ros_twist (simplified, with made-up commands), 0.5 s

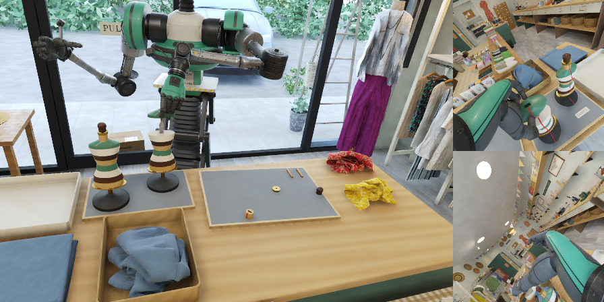R 383 -351 476, 54 83 17, 80 -56 22, 96, tips 15 -12 123, 21 106 124, 4 106 125, -13 107 122, -28 104 102. L 468 -4 288, 6 -27 -96, -98 -18 -1, 25, tips 17 -19 107, 16 -73 108, 6 -45 63, -10 -43 56, -22 -42 50. Base. Camera 1429 239 697, -88 -2 -48, -6 100 7

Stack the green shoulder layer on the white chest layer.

right_twist: {linear: {x: 0.000, y: 0.000, z: 0.000}, angular: {x: 0.00, y: 0.00, z: 0.00}}
right_gripper: {position: 0.096}
right_thumb: {thumb_x: 0.000, thumb_y: 0.000, thumb_z: 0.000}
right_index: {index_x: 0.000, index_y: 0.000, index_z: 0.000}
right_middle: {middle_x: 0.000, middle_y: 0.000, middle_z: 0.000}
right_ring: {ring_x: 0.000, ring_y: 0.000, ring_z: 0.000}
right_little: {little_x: 0.000, little_y: 0.000, little_z: 0.000}
left_twist: {linear: {x: 0.001, y: -0.003, z: -0.018}, angular: {x: 0.00, y: 0.00, z: 0.00}}
left_gripper: {position: 0.010}
left_thumb: {thumb_x: 0.000, thumb_y: 0.000, thumb_z: 0.000}
left_index: {index_x: 0.000, index_y: 0.000, index_z: 0.000}
left_middle: {middle_x: 0.000, middle_y: 0.000, middle_z: 0.000}
left_ring: {ring_x: 0.000, ring_y: 0.000, ring_z: 0.000}
left_little: {little_x: 0.000, little_y: 0.000, little_z: 0.000}
cmd_vel: {linear: {x: 0.000, y: 0.000}, angular: {z: 0.000}}
